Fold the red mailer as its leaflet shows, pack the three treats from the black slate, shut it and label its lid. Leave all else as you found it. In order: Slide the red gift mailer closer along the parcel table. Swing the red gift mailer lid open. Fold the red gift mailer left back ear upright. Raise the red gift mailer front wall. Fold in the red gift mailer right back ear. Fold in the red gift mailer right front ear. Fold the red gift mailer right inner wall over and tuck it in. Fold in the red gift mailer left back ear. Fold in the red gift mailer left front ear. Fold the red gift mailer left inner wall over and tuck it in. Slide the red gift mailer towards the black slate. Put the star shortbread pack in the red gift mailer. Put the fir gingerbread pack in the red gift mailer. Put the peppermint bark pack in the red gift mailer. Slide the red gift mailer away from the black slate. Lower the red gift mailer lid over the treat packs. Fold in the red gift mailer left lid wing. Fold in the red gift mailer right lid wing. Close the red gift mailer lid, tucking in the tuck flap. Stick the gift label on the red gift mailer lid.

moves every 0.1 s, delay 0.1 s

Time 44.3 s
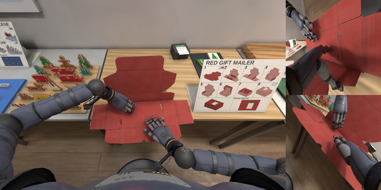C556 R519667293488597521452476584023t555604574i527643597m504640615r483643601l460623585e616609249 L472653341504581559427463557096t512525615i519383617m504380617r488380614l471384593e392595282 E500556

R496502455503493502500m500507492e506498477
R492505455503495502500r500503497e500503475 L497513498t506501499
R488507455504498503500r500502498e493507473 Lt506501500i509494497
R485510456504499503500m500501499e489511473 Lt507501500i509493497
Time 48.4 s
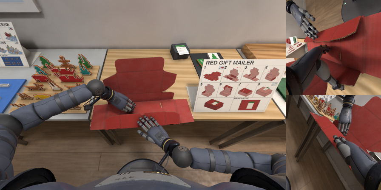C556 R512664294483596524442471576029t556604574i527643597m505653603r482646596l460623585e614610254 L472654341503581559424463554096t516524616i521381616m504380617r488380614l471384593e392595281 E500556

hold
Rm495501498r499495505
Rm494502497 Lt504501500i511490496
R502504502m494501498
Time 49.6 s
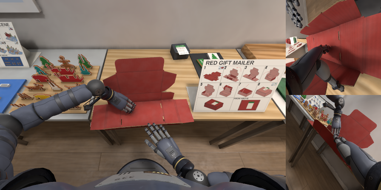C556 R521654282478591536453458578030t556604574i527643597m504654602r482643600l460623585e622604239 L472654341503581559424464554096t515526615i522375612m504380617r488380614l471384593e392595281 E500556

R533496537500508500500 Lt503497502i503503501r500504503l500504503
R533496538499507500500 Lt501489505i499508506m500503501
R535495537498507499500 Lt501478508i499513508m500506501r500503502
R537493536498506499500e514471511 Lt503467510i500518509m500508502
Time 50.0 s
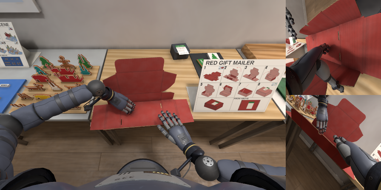C556 R535651297482591539463458583030t556604574i527643597m504653602r482645598l460623585e629594241 L471654340502581559425463554096t513527614i521375611m504381617r488383616l472389597e392595281 E500556

R538492534497506499500 Lt504471510
R539491534497505498500 Lt504479508i502510505m500501501
R540491534496505498500 Lt504493502i503504502r500501501l500498498
R539491533496505499500 Lt504502500i503501501m500497500
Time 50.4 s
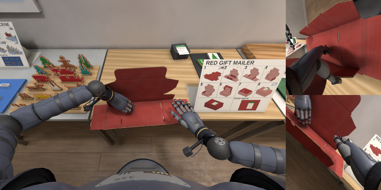C556 R552647311487592536470462587030t556604574i527643597m505653602r482645598l460623585e635581245 L471654340503581559425463555096t511508622i518386617m504388619r488384617l472390599e392595281 E500556

R526494522497504499500 Lt505508498i503498500m500496500
R510498510 Lt504510497i503496499m500496499l499497498
Lt503506498i503498501m500500501r500503502l499500500
Li503498501
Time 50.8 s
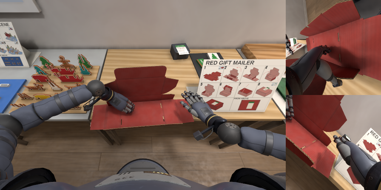C556 R563644320490594533474466590030t556604574i527643597m505653602r482645598l460623585e638573245 L472654340504582558425464556096t513515620i518387617m504384619r488385617l473391599e392595281 E500556

Lt502501500i504498500
R500501501 Lt502502500i504497500
Lr500501500
R500502502 Lm500499500
Lt502501499
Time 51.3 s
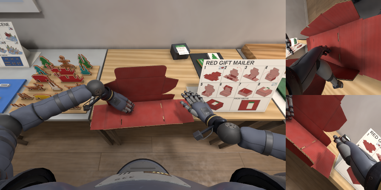C556 R563644320491594533474466590030t556604574i527643597m505653602r482645598l460623585e638573245 L472654340505582557425465556096t513519619i517387618m504385620r488388619l472391599e392595281 E500556

R500502502 Li504497499
Lt501501500
Lt501501500
Rt501499501i499500501
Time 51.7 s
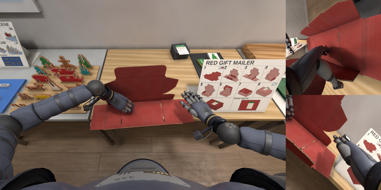C556 R563645320491594533474466590030t556604574i527643597m505653602r482645598l460623585e638574245 L472654340504582557425465556096t514520618i516384617m504384620r488389619l472391599e392595281 E500556

Rt516486509i498493508m500495504r500499501
Rt523459526i496481518m500484513r502492508l502498503
Rt506430542i496472521m499469519r503483514l505492509
Rt465413542i496473517m499468516r505469520l509486514
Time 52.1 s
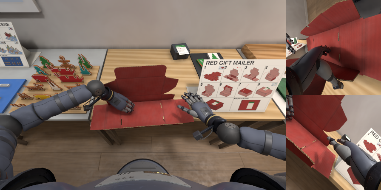C556 R563645320491594533474466590043t576578591i524630610m504642612r483639603l461622587e638574245 L472654340504582557425465556096t514520618i516384617m504384620r488389619l472391599e392595281 E500556

Rt445425524i498481510m500471509r503476514l509485513
Rt455453506r502483508l506490507
Rt478478497r501491503l503495504
Rt488492498
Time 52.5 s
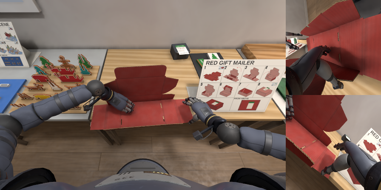C556 R563645320491594533474466590096t524492625i521606624m504608625r487610621l471605601e638574245 L472654340504582557425465556096t514520618i516384617m504384620r488389619l472391599e392595281 E500556

R499502510499501499500t493508500i500493501m500493500r500491501l501495503
R495505530495506495500t496514501i500488501m500487500r500487500l501491505 L499509501502500504500
R492507548491509492500t499513500i500487500m500487500r500488500e481531540 L499509502502501504500
R489508554490510491500t499505500i500495500m500494500r500490500l501494503e474531549 L499509502502501504500
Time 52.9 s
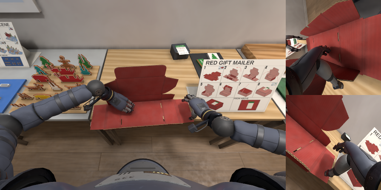C556 R562646328496596529478471593082t516500624i521596625m504597625r488597622l472599605e635578249 L472654340504581558425464556096t514520618i516385617m504384620r488389619l472391599e392595281 E500556

R488510551490510493500t499503500i500496500m500495500r500495500 L499509502503501505500
R484515543492510499500t500506500i500497500m500498500l500496502 L500508501503501505500
R480518530495508505500t500501500i500498500l500499501 L500509501503501505500
R474516510499503509500i500499500m500498500l500498501
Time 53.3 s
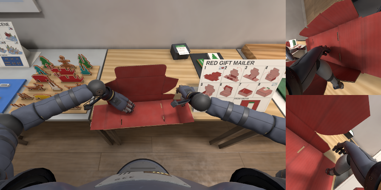C556 R556651347505599516490485598069t515506624i521590625m504591625r488590622l472593608e624591268 L472654340505581559427462557096t515521618i516384617m503384620r488389619l472391599e393595281 E500556

R475511494503500512500t500498500
R486506486506498515500
R495502479506497514500
R493500468504498509500e512499475
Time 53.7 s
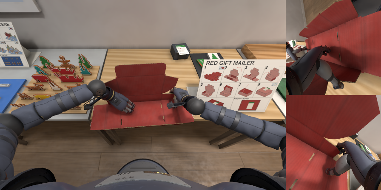C556 R548655344487597520493479597070t515504624i521589625m504589625r488590622l472592608e620597267 L472654340505580559428462558096t515521618i516384617m503384620r488389619l472391599e393595282 E500556

R482500462502499504500e503506482
R466500467e490518493
R453500479e476528505 Lt500504498i505497499m501497497r500491494l500492494
R447501496i502498501e465531516 Lt501502499i505498500m501500500r499500500l499500500
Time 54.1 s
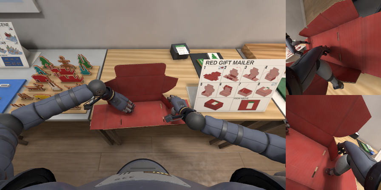C556 R537654330481595523493475597071t515504624i520590625m504589625r488590622l472592608e621599260 L472654340505580559428461558096t514521618i516384617m503384620r488388619l472391599e392595282 E500556

R455501507500500500500e465525519 Lt501499500r500502501l500502502
R474501507 L497509501
Ri501500500 L498509501
hold
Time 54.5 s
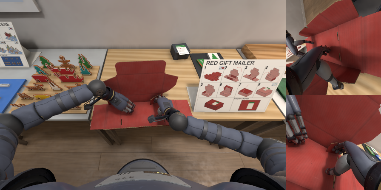C556 R523655331481595523493475597069t515504624i521589626m504589625r488590622l472592608e609610265 L473654340505580559428462558096t514521617i516383617m504383620r488388619l472391599e393595282 E500556

Ri500501499
hold
Ri499501500m500502500
hold
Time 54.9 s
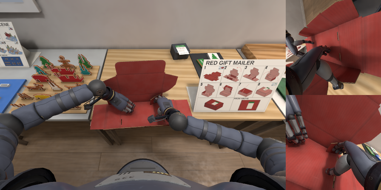C556 R523655331481595523493475597069t515504624i522589625m504588625r488590622l472592608e609610266 L472654340504580559428461558096t514521618i516383617m504384620r488388619l472391599e393595282 E500556

R501500502
hold
hold
Rm499502501
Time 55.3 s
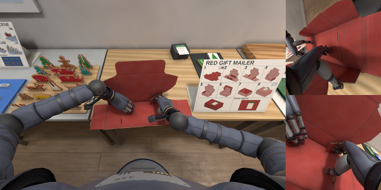C556 R523654331481595523493475597070t515504624i521589626m504589625r488590622l472592608e609610266 L472654340504580560428461558096t514521618i516383617m504384620r488388619l472391599e393595282 E500556

R501501501t500498500i500502500m499505501r500502500l500502499
R517500500501499501500t500489500i500511500m500514500r500510500l500509496
R537499499502499503500t500487500m500518499r500511500l500508496
R545498499502499503500m500511499r500509500l500508496
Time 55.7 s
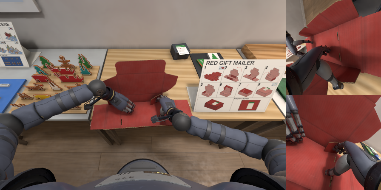C556 R528654331480595524493474596085t515497625i521596626m504599626r488597622l473596607e612608264 L473654340504580559428461558096t514521618i516383617m504384620r488388619l472391599e393595282 E500556

R543498500502499503500i500506499m500501500
R537498502502499502500i500503500e526473485
R533498503501500502500m500497500l499504498e521474488
R531497502501500502500e518476488
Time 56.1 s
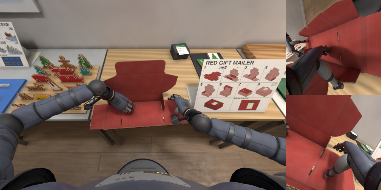C556 R545653331476593527492471595096t515491624i521603625m504604626r488603622l473598605e625596255 L472654340504580560428461558096t514521618i516383617m504384620r488388619l472391599e393595282 E500556

R531497499
R526498489501500501500
R518499477
R506500470
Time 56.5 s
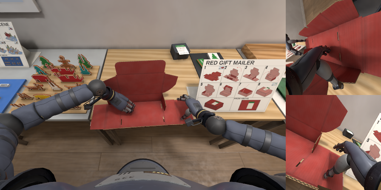C556 R557651328474592528493469595096t515491624i521603625m504602625r488603622l473600605e632586249 L472654340504580559428461558096t514521618i516383617m504384620r488388619l472391599e393595282 E500556

R494500470
R480501486
R470501506
R467501525
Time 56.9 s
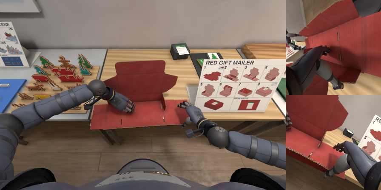C556 R552651319474592529493469595096t513491624i521603625m504602625r488603622l473600605e633585244 L472654340504580560428461557096t514521618i516383617m504384620r488388619l472391599e393595282 E500556

R468501534e478528529
R467500528500500500500e477525528
R463500514t502501500e475526521
R462501503e475527515
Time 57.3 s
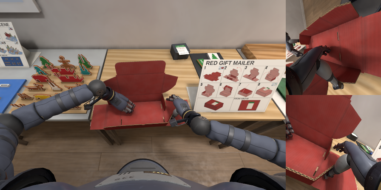C556 R538651329474592528493469595096t513491624i521603625m504602625r488603622l473600605e624598254 L472654340504580559428461558096t514521618i516383617m504384620r488388619l472391599e393595282 E500555

R464501498
R468501497t503500500
R472500498i502500500
R483501499t503499500
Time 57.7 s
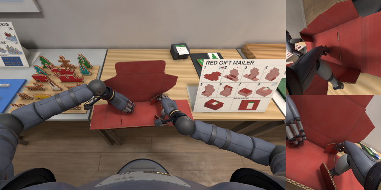C556 R524651329474592529493469595095t514493624i520602625m504602625r488603622l473600604e614608259 L472654340504580559428461558096t514521618i516383617m504384620r488388619l472391599e393595282 E500556

R494501500t503499500
hold
Ri500501500
Rt501499499
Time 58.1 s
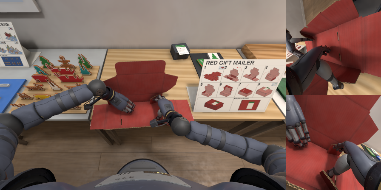C556 R521651328474592529493469595094t516492624i522601625m504602625r488603622l473600604e610611260 L472654340504580560428461558096t514521618i516383617m504384620r488388619l472391599e393595282 E500556

hold
Rt500500499i500502500
Rt500502500
Rt500503501
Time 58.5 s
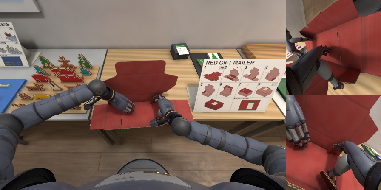C556 R521651328474592529493469595094t517493623i521601626m504602625r488603622l473600604e611610260 L472654340504580560428461558096t514521618i516383617m504384620r488388619l472391599e393595282 E500556

Rt500503501
hold
Rt501500500i500503499
Rt500499500
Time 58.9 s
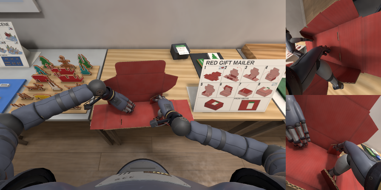C556 R521651328474592529493469595090t516497624i521601626m504602625r488603622l472600604e611610260 L472654340504580560428461558096t514521618i516383617m504384620r488388619l472391599e393595282 E500556

hold
Ri499503499
hold
hold
hold
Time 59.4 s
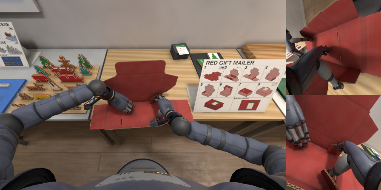C556 R521651328474592529493469595091t516496624i521603625m504602625r488603622l472600604e611610260 L472654340504580560428461558096t514521618i516383617m504384620r488388619l472391599e393595282 E500556

hold
hold
hold
hold
Ri501500500
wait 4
R501501501
R516501503
R535501506e527476492
R547500506t499499500e534468488
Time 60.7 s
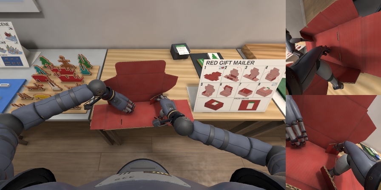C556 R526651329474592529493469595091t516496624i521603625m504602625r488603622l472600604e613609259 L473654340504580560428461558096t514521618i516383617m504384620r488388619l472391599e393595282 E500556

R548500505t499497500e532467486
R532501503t499496500i500499500
R513501502
hold
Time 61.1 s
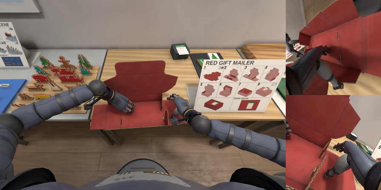C556 R542651330474592529493469595095t515492624i521602625m504602625r488603622l472600604e625597255 L472654340504580560428461558096t514521618i516383617m504384620r488388619l472391599e392595282 E500556

hold
hold
hold
R507501494500492498500
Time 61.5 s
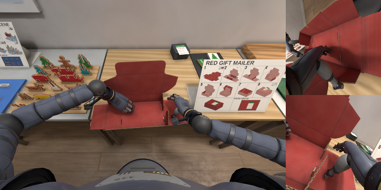C556 R542651330474592529493469595096t515492624i521602625m504602625r488603622l472600604e625597254 L472654340504580560428461558096t514521618i516383617m504384620r488388619l472391599e393595282 E500556

R515501486500484497500
R519501482500481497500
R518501482500481497500
R517501484500481496500
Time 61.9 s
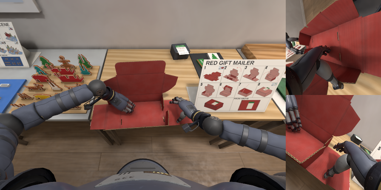C556 R548652324472593523471469591095t515492624i521602625m504602625r488603622l472600604e631587251 L472654340504580560428461558096t514521618i516383617m504384620r488388619l472391599e393595282 E500556

R517501485500481496500
R517501486500481496500
R516501486500482496500
R515501487501483497500
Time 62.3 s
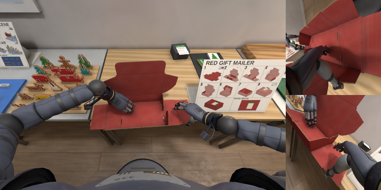C556 R555652317473595516445471579095t515492624i521602625m504602625r488603622l472601604e637575249 L472654340504580560428461558096t514521618i516383617m504384620r488388619l472391599e393595282 E500556

R514502488503484499500
R512503492505487501500
R510504494507490502500
R509505495508492504500
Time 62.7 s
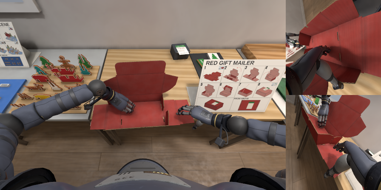C556 R560652312470594516430467563096t515492624i521602625m504602625r488603622l472600604e639567248 L472654340504580560428461558096t514521618i516383617m504384620r488388619l472391599e393595282 E500556

R510506496511492506500
R510507496513492507500
R512509493514495508500
R513512489514498509500
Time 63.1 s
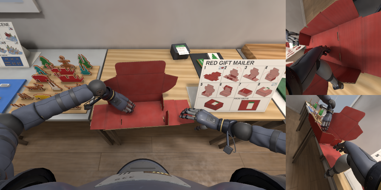C556 R564654310460587527427451548096t515492624i521602625m504602625r488603622l472601604e639571242 L472654340504580560428461558096t514521618i516383617m504384620r488388619l472391599e393595282 E500556

R515516482513503510500
R516519477512507511500
R516521475512509511500
R514522477511510511500
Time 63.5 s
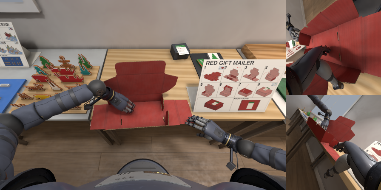C556 R571661302450573546438432540096t515492624i521602625m504602625r488603622l472601604e637577236 L472654340504580560428461558096t514521618i516383617m504384620r488388619l472391599e393595282 E500556

R509522483510512511500
R503522490509513510500
R497521497509514509500
R494521501508514509500
